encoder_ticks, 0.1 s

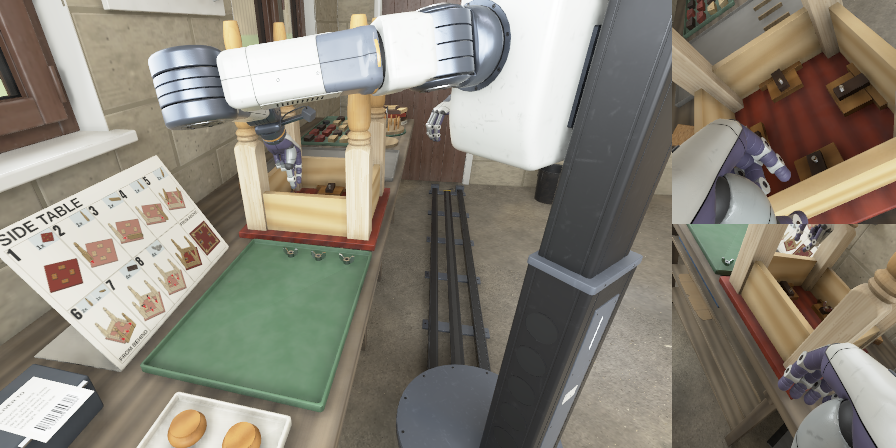R joints 30 49 -21 96 94 -91 -53, 477 -276 966, -12 7 -99, 17 98 5, 60, tips 15 9 124, 21 84 125, 4 85 126, -13 85 122, -28 87 109. L joints 75 72 -92 110 89 -46 -4, 479 279 939, -17 -2 -99, -75 65 12, 17, tips 15 -24 125, 15 -70 126, 6 -43 74, -10 -40 66, -21 -39 59. Torso joints 755. Base. Camera -342 644 1284, 76 -45 -47, -52 -85 -3
2388,2610,1814,3138,3115,1011,1445,60,15,9,124,21,84,125,4,85,126,-13,85,122,-28,87,109,2896,2865,1002,3294,3059,1523,2005,17,15,-24,125,15,-70,126,6,-43,74,-10,-40,66,-21,-39,59,755,0,0,2048

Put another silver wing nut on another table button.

2387,2611,1815,3141,3115,1011,1447,60,15,9,124,21,84,125,4,84,126,-13,86,122,-28,87,109,2880,2903,1001,3264,3138,1463,1859,17,15,-24,125,15,-70,126,6,-44,74,-10,-40,66,-21,-39,59,755,0,0,2048
